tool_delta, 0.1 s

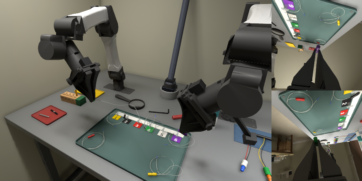R -158 273 471, 54 74 -39, 57 2 82, 7. L 126 280 317, -62 70 35, -48 1 -88, 7. Camera 422, 0 46 89, 100 1 0

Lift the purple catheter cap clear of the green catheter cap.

R493501509500500500497 L486500517500500500496
